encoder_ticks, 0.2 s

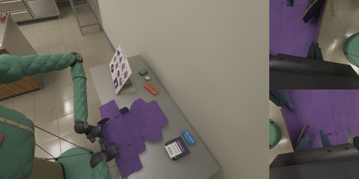R joints 55 51 -106 129 9 -56 8, 505 -100 862, 47 34 -82, 87 0 50, 40. L joints 54 37 -113 127 3 -68 19, 455 6 828, 49 -30 -82, -86 -1 -51, 3. Torso joints 870. Base. Camera 529 -327 1814, 25 53 -81, 91 -41 2
2669,2630,843,3521,2153,1414,2138,40,2662,2472,767,3494,2079,1272,2266,3,870,0,0,2048

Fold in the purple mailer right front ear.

2641,2613,844,3525,2127,1396,2154,1,2663,2473,766,3491,2085,1282,2264,0,870,0,0,2048
